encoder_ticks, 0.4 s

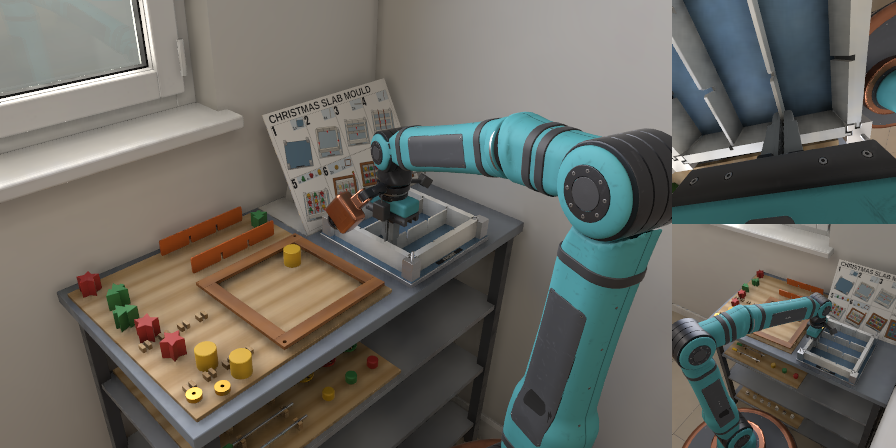R joints 43 -8 120 0 68 -109, 420 -333 47, 0 0 -100, -91 40 0, 3. Camera 114 743 753, 32 -80 -51, -93 -38 1
2537,1957,3412,2051,2822,805,3

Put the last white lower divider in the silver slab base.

2538,1958,3412,2051,2823,805,13
